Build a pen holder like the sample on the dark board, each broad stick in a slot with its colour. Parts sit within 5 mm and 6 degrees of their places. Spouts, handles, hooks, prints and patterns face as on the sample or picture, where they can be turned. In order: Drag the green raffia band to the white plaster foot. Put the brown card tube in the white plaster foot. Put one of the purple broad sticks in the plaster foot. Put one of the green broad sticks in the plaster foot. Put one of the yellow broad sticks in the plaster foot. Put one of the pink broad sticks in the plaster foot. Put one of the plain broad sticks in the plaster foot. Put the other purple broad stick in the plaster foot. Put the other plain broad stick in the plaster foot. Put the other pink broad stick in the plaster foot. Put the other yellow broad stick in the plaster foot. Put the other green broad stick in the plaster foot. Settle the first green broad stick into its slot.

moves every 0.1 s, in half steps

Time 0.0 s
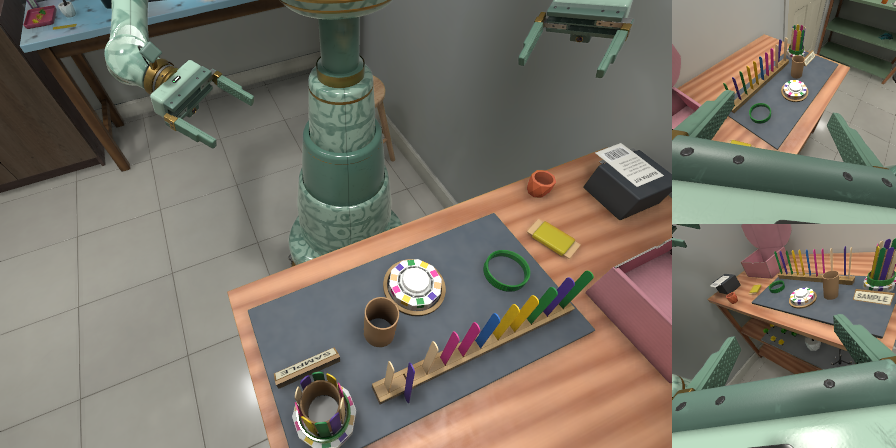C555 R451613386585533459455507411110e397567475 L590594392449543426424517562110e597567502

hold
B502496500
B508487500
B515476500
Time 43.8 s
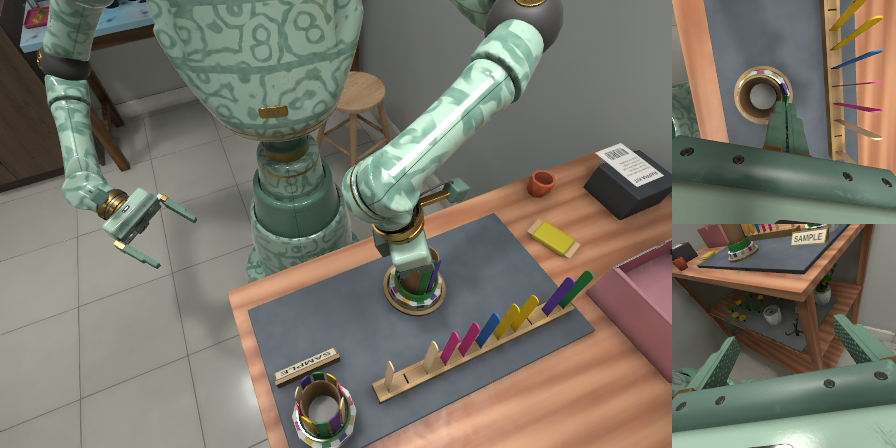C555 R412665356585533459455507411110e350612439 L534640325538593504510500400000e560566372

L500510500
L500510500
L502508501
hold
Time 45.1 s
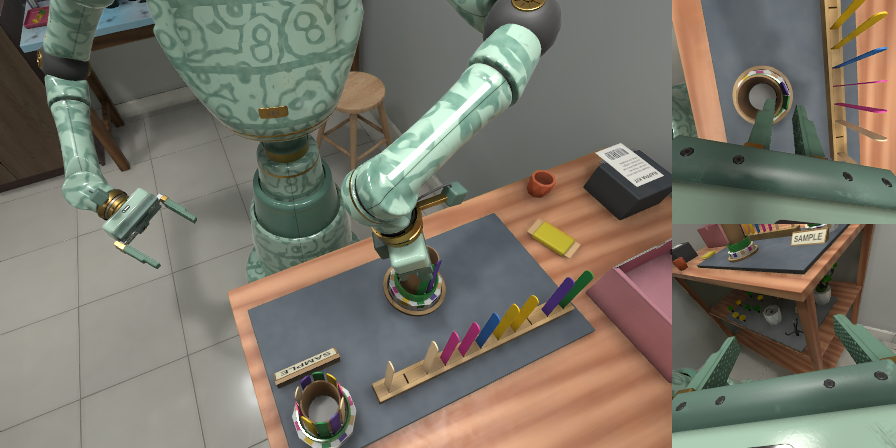C555 R412665356585533459455507411110e350612439 L534640325539592503507500400022e560567372

L506436496500528500500
L521454489500534500500
L537484482501536498500
L545494476501536498500
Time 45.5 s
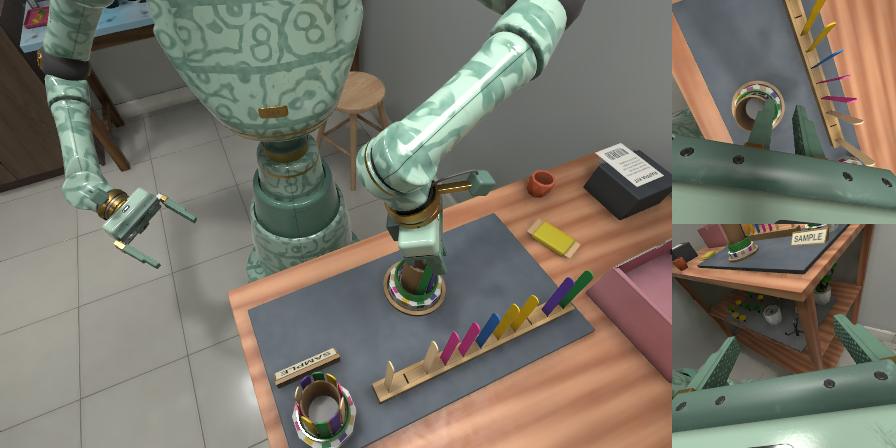C555 R412665356585533459455507411110e350612439 L540632322538592492481500402022e565560375

L544496478501536498500
L544498480498536499500
L543498478498536499500
L543498478499536497500
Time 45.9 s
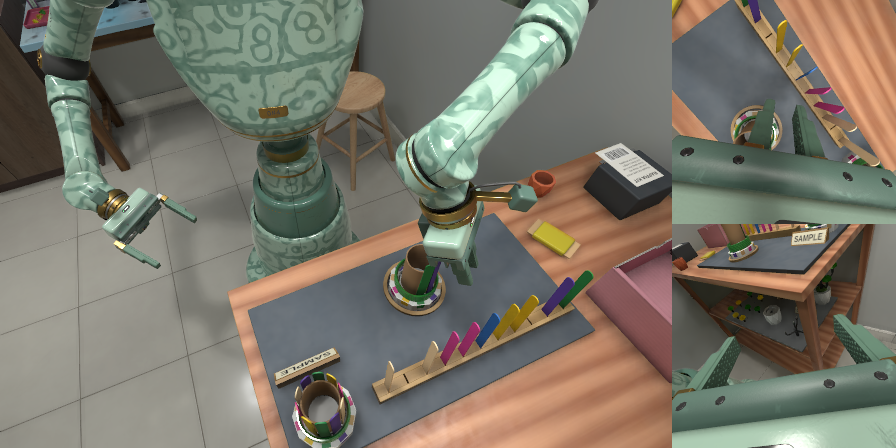C555 R412665356585533459455507411110e350612439 L550632317535592482455499411022e572559380

L543498478499536497500
L543500478500536500500
L542502479500536500500
L541506481498536499500
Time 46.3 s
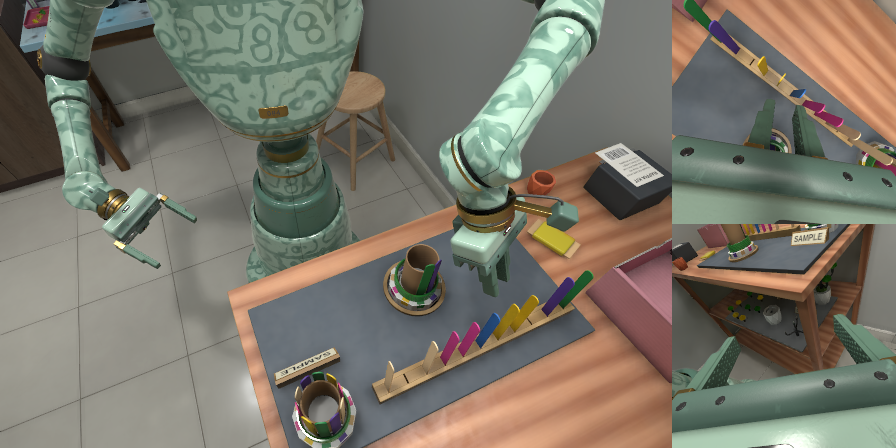C555 R412665356585533459455507411110e350612439 L559632312529592473432499427022e578559385

L540510479498536499500
L537512480498536499500
L530514483499536497500
L516534491499536497500
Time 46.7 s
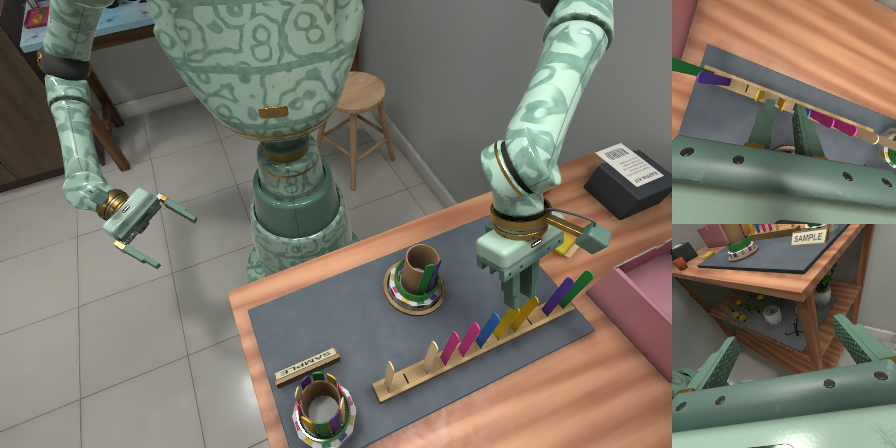C555 R412665356585533459455507411110e350612439 L567636308521591465414500449022e581562389

L501548498498532499500
L498540499500520500500
L499526502500506500500
L499510502
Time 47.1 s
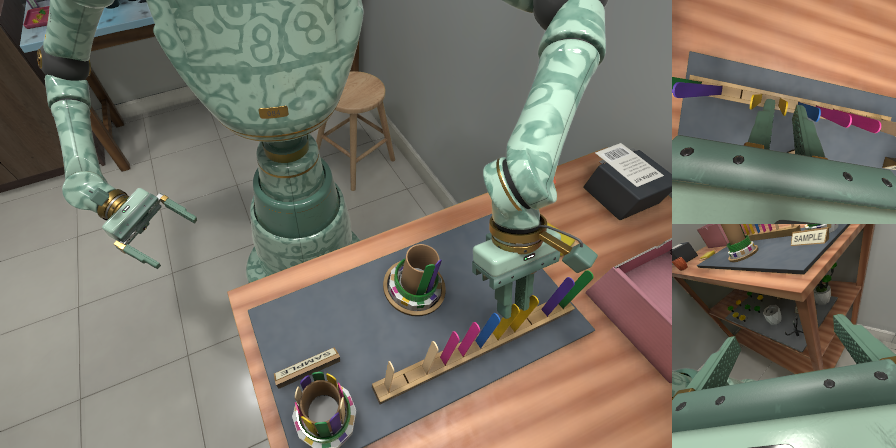C555 R412665356585533459455507411110e350612439 L567644308516591462408500460022e582566390

hold
L500500500
L500500500
L500500500500500500478
hold
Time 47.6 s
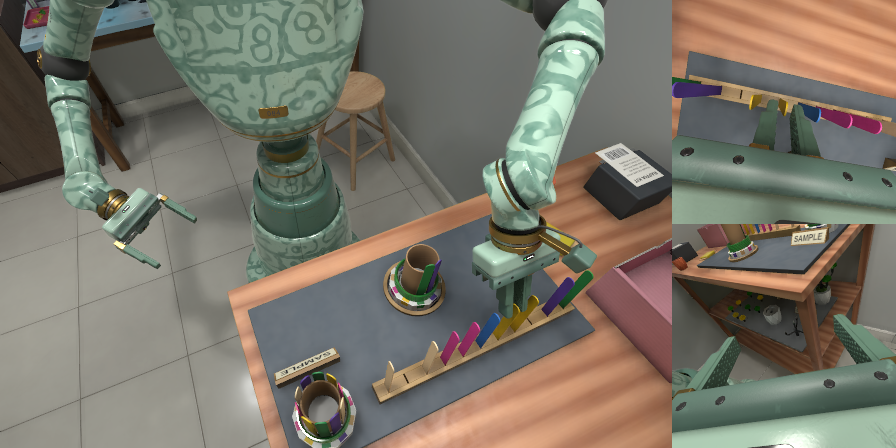C555 R412665356585533459455507411110e350612439 L567644308516591462408500460002e582566390

hold
hold
L499490502500498500500
L499454502500492500500
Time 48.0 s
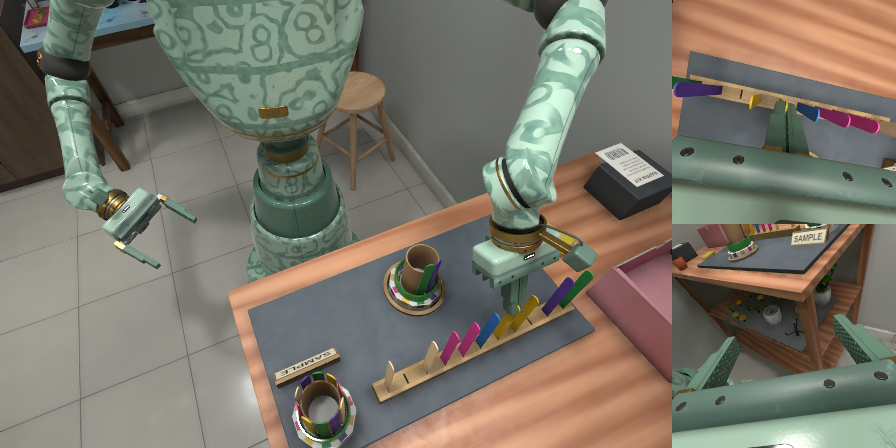C555 R412665355585533459455507411110e350612439 L566642308517591462409500459000e582566390

L494424511500486500500
L473434539502478501500
L448460558502472501500e505468504
L423482541502470501500e481480476
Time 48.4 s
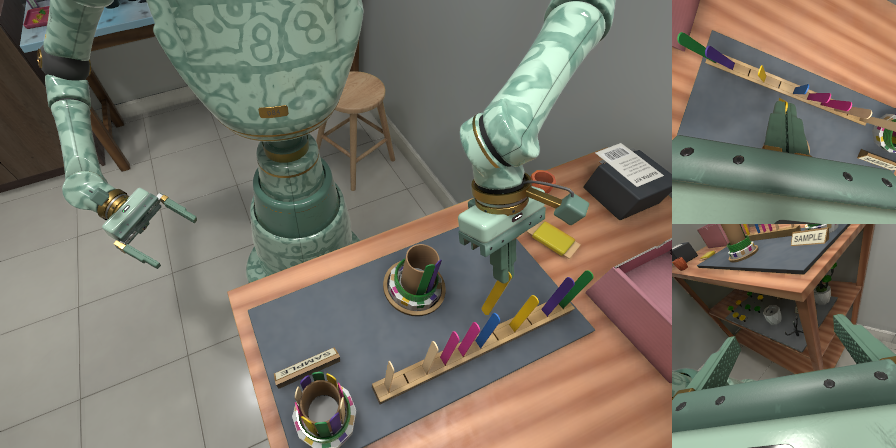C555 R412665356585533459455507411110e350612439 L558630316523591466418499443000e584559392

L402494517502470501500e454494446
L395502506502470501500e438500436
L397500508502472501500
L404500522501472503500
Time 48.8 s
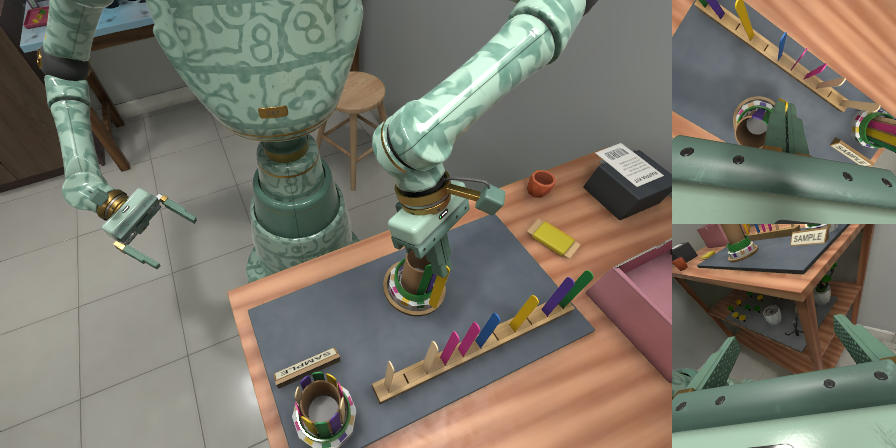C555 R412665355585533459455507411110e350612439 L536630318529592473433500426000e572558380

L422500533501470503500
L461504536502470501500
L492506533502474501500
L503504520502486501500
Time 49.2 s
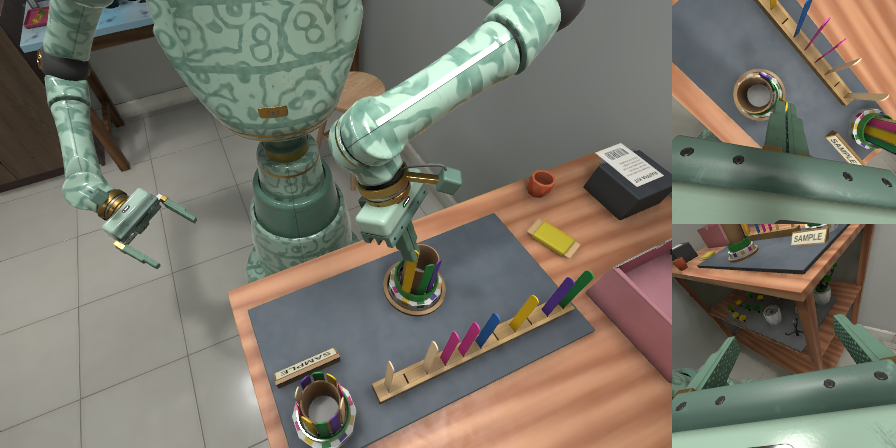C555 R412665356585533459455507411110e350612439 L528631325534592481449501414000e565558375

L504502508
hold
L500498500500500500500
L502498501
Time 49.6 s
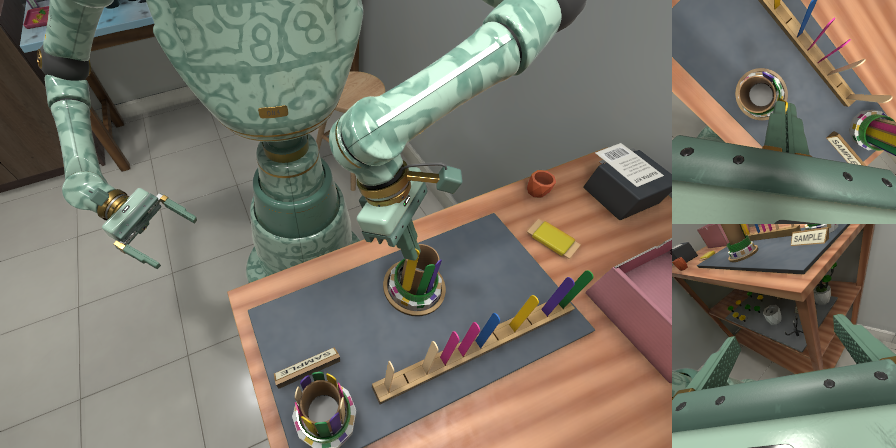C555 R412665356585533459455507411110e350612439 L528631325534592481450501414000e566559375

L505500504499500502500
L506500507
L508500507499500502500
L506502507499500504500
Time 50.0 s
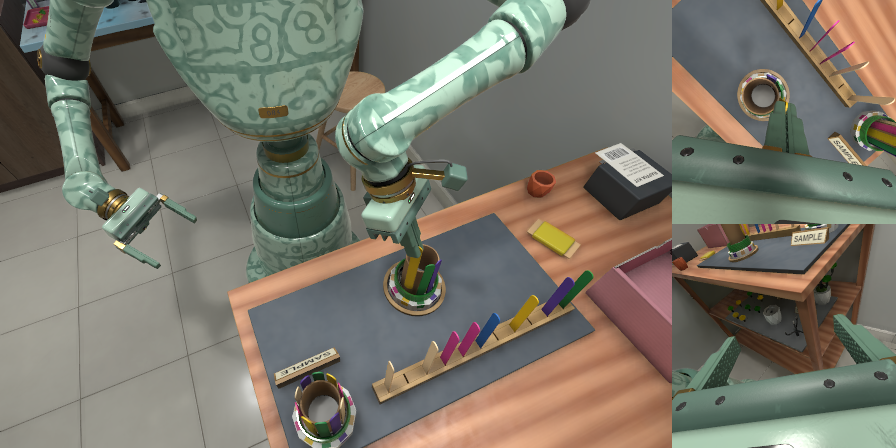C555 R412665356585533459455507411110e350612439 L530631327532593481450500413000e567559376

L505506504
L502508501
L503510499
L503512499
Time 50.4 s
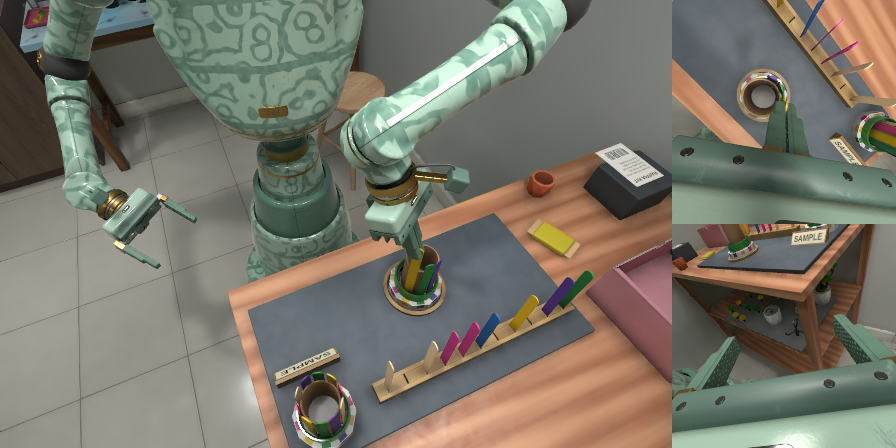C555 R412665356585533459455507411110e350612439 L531633327532593481450499413000e568560377

L502510501
L500510500
L501510498
L503510499
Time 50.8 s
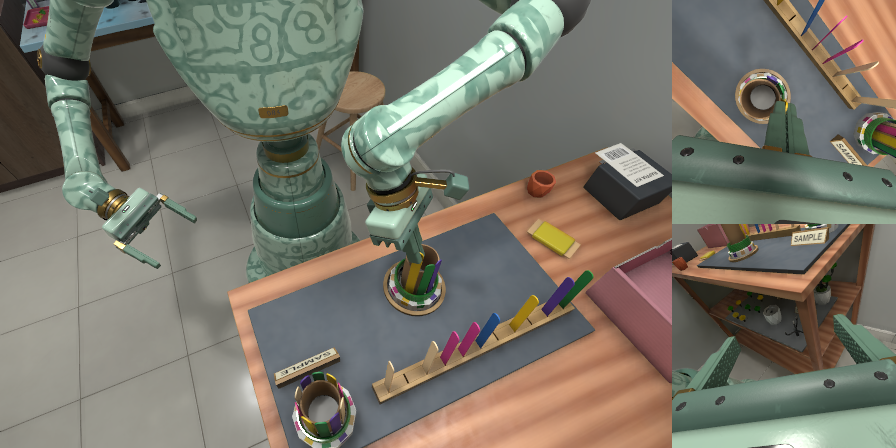C555 R412665356585533459455507411110e350612439 L531636326532593481450499414000e568562377

L503510499
L502510501
L500510500
L500510500
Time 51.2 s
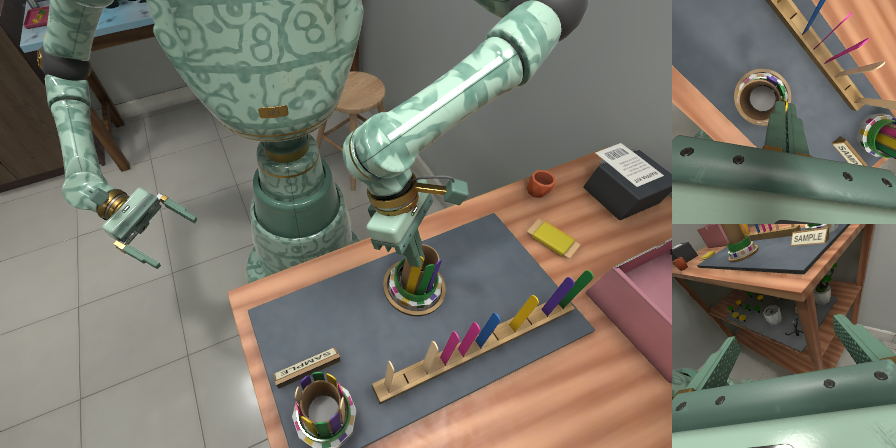C555 R412665356585533459455507411110e350612439 L531638326532593481450499413000e568563377

L500510500
L500510500500500500500
L500510500
L500512500
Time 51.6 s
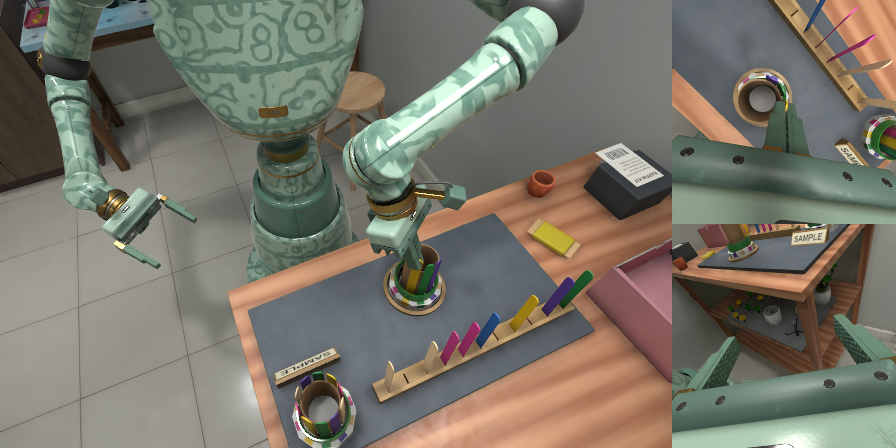C555 R412665356585533459455507411110e350612439 L531641326532593481450500413000e567565377

L500512500
L500508500
hold
hold
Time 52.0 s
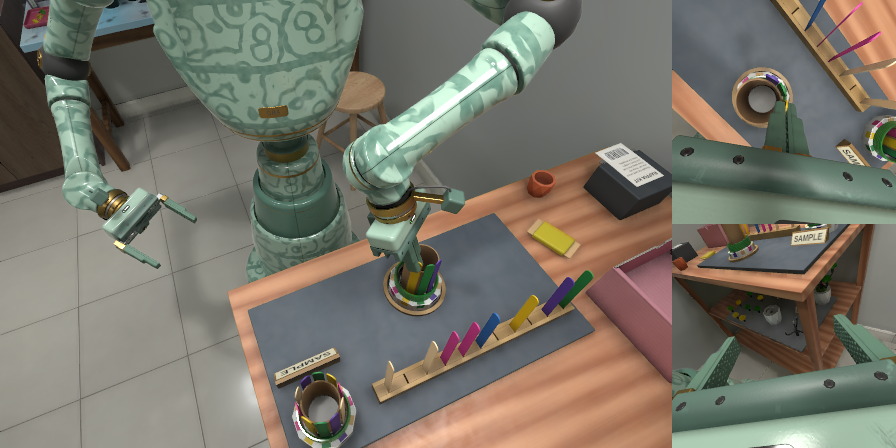C555 R412665356585533459455507411110e350612439 L531642326532593481450500413000e567566377

L500500500500500500522
hold
hold
hold
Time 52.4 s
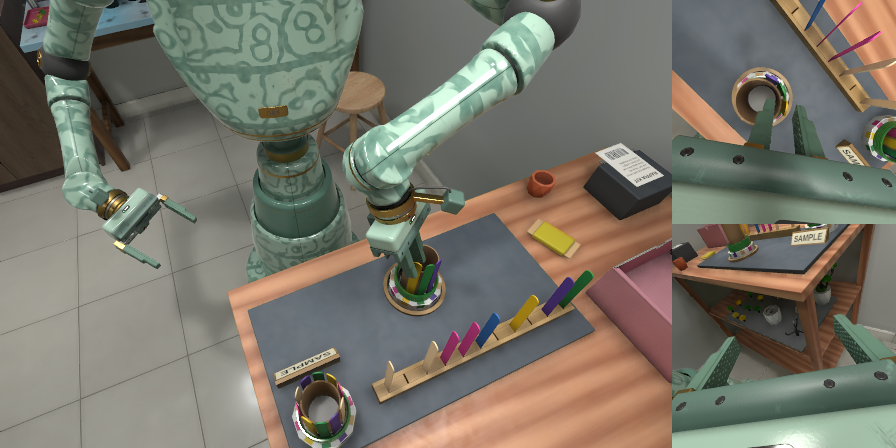C555 R412665356585533459455507411110e350612439 L531642326532593481450500413022e567566377

hold
L500474500500506500500
L500440500498514499500
L508440479498522499500
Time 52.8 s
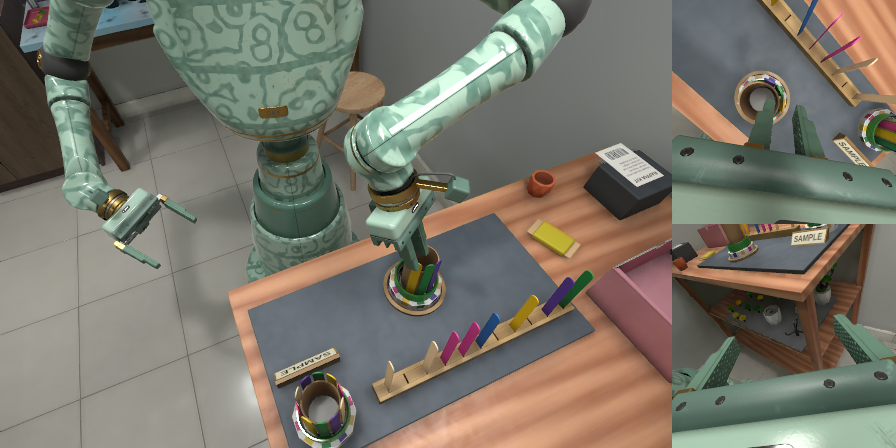C555 R412665356585533459455507411110e350612439 L531634325530593478443499418022e569562377

L520470452499528497500
L526490435499530497500
L526496431499530497500
L525500434499530497500
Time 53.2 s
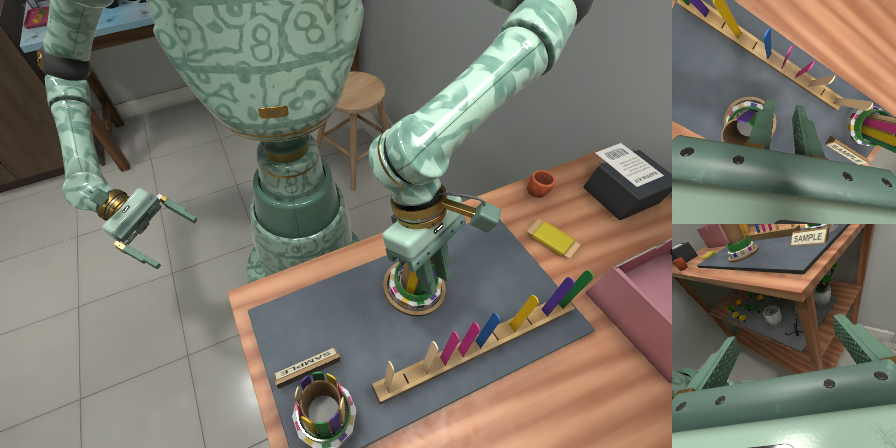C555 R412665355585533459455507411110e350612439 L537632311526592471426500432022e569560377

L525502434496532499500
L524508436496532499500
L522516442496530499500
L513532460498528499500
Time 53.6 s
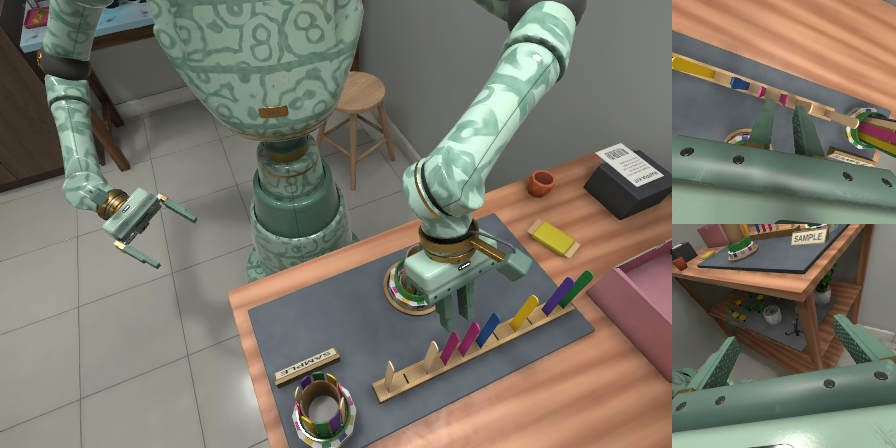C555 R412665356585533459455507411110e350612439 L542635298519591464413499451022e567563376

L504550484499522497500
L499548497498514499500
L499532502
L499516502
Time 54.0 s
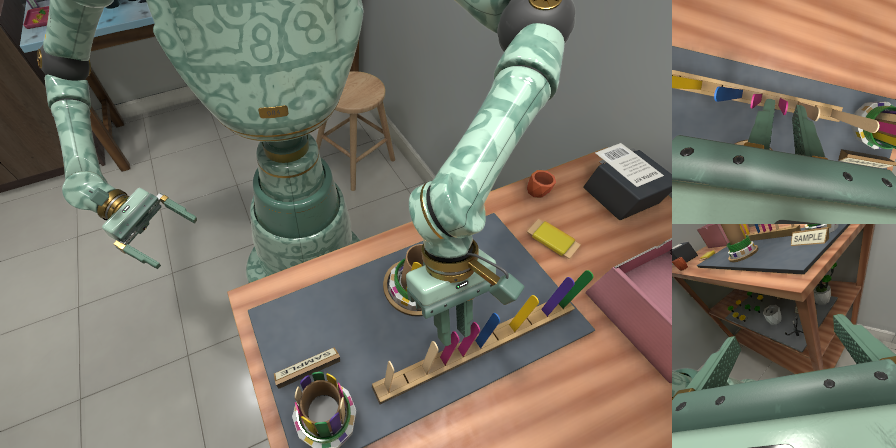C555 R412665356585533459455507411110e350612439 L542644297516591462409499459022e566568377

L499506502
hold
hold
L500500500500500500478
hold
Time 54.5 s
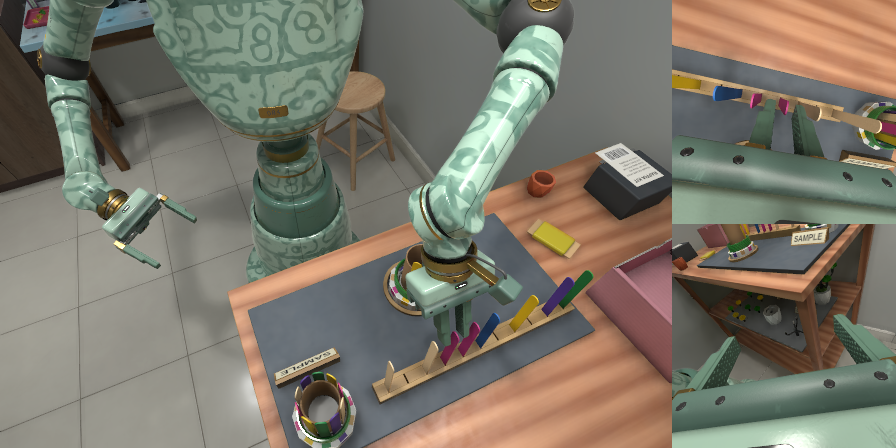C555 R412665356585533459455507411110e350612439 L542644297516591462409499459007e566569377

hold
hold
L499498502
L499468502
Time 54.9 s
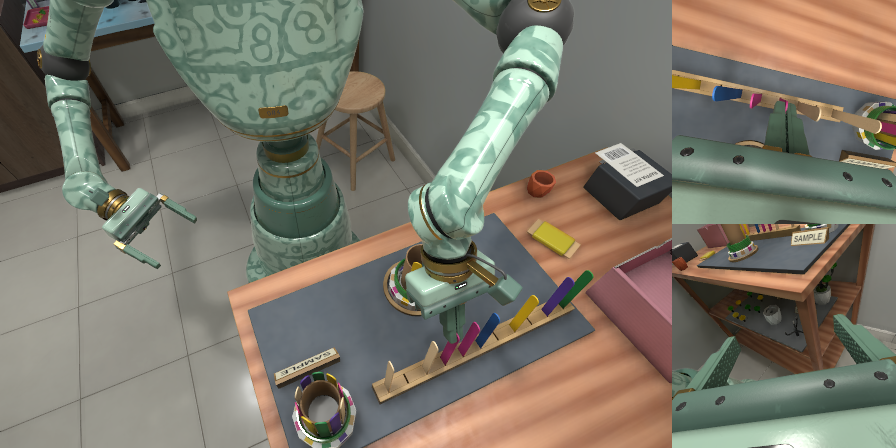C555 R412665355585533459455507411110e350612439 L542644297516591462409499459000e566569377

L499430504
L488428526
L474452557502500501500e527458514
L460476573e522470515
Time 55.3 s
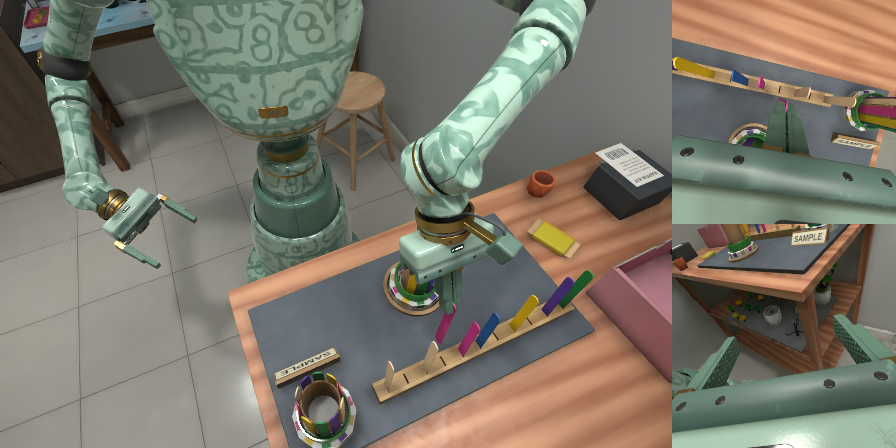C555 R412665356585533459455507411110e350612439 L538630305516591462409499459000e571560379

L447490572
L442498570503500499500
L442502570504500500500
L452502570
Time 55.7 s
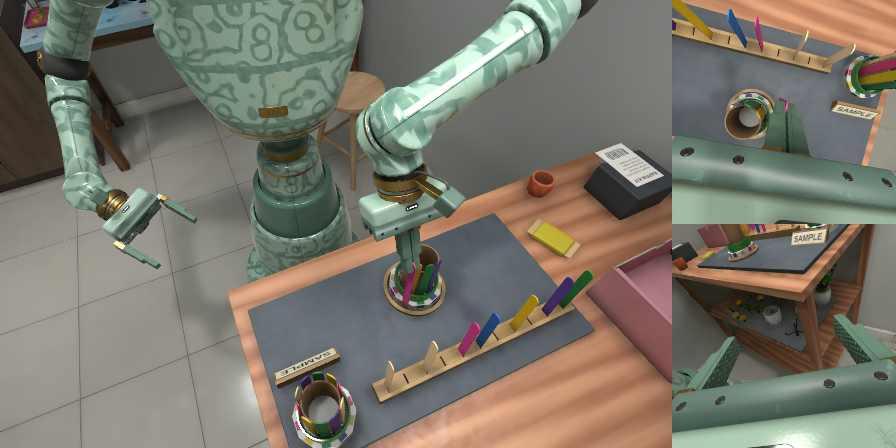C555 R412665356585533459455507411110e350612439 L525630321516592464409500460000e572558380

L471502570
L496504556502500501500
L514508535
L517508517504500501500
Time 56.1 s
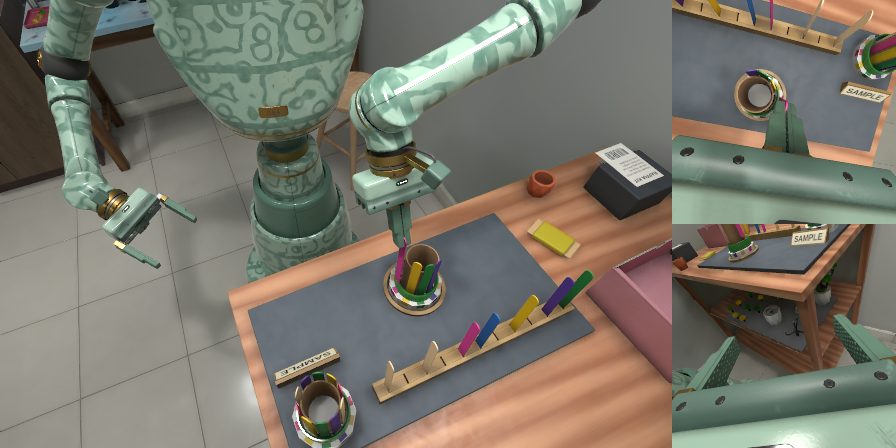C555 R412665356585533459455507411110e350612439 L525631331516592464409500459000e576558383

hold
hold
hold
L504500501
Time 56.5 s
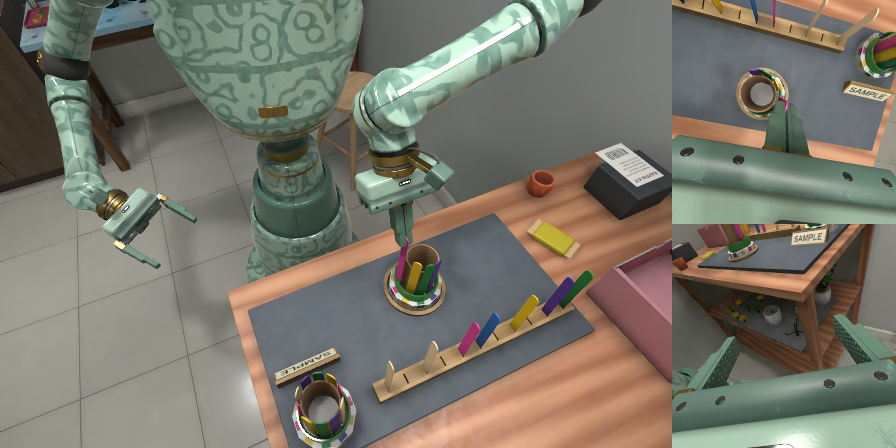C555 R412665356585533459455507411110e350612439 L526631331516592465409500460000e576558383

L508500501501500503500
L510500502
L509504499
L503508499
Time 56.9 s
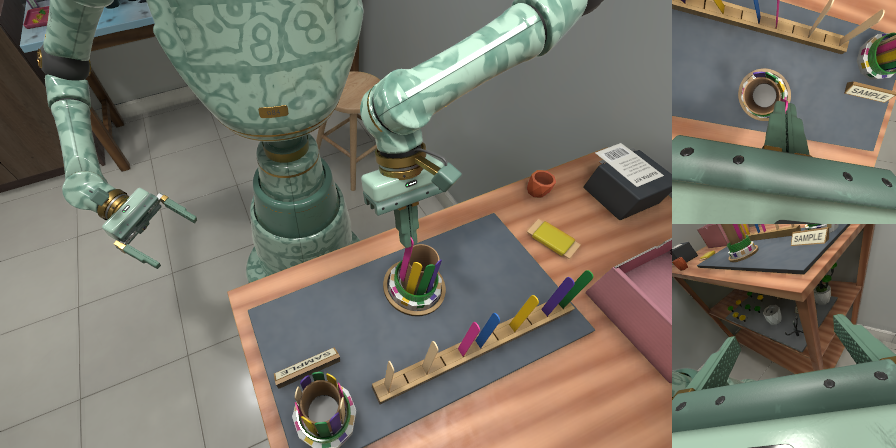C555 R412665356585533459455507411110e350612439 L528632331515593466409499459000e578559385

L501510498
L501510498
L501510498
L501510498
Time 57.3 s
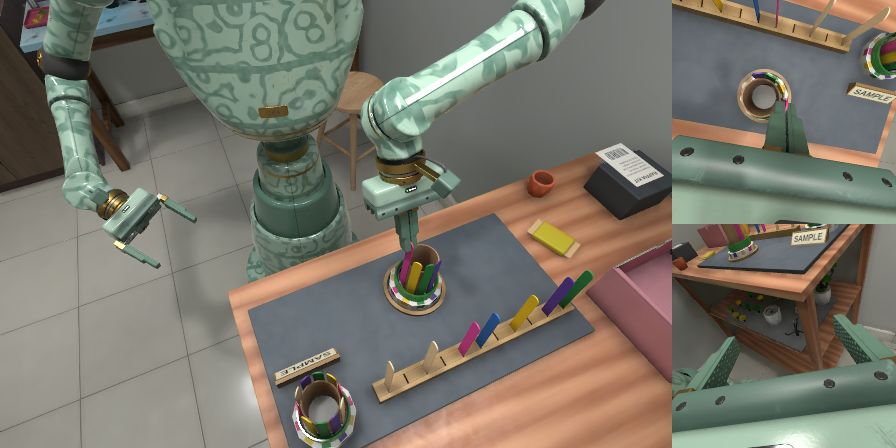C555 R412665356585533459455507411110e350612439 L528634331515593466409499460000e577560385

L501510498
L501510498
L501510498
L500510500
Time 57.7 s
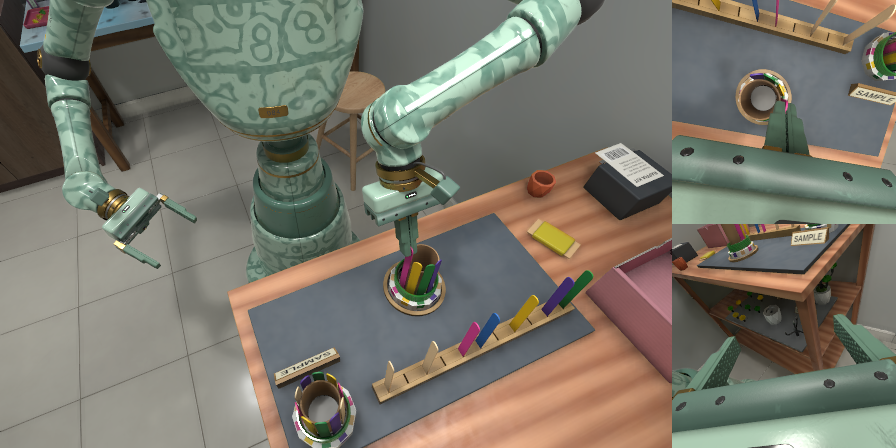C555 R412665356585533459455507411110e350612439 L528637330515593466409499459000e577561384

L500510500
L500510500
L500510500
L502510501
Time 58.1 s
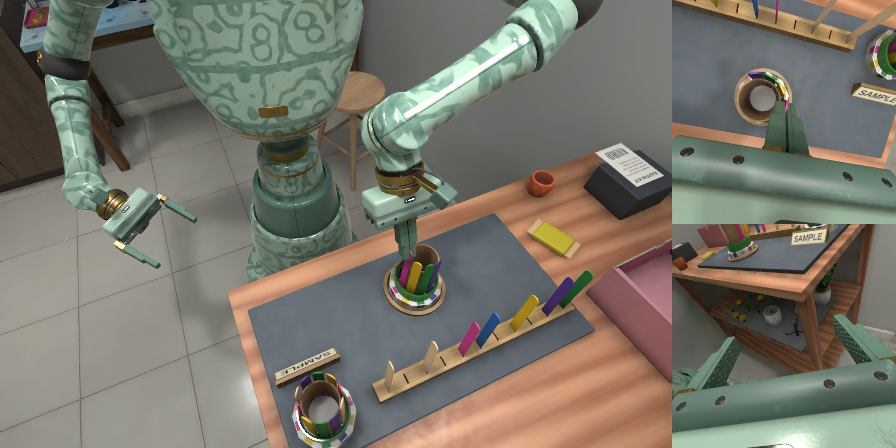C555 R412665356585533459455507411110e350612439 L528639330515593466409500460000e577563384

L502510501
L500510500
L500510500
L500510500
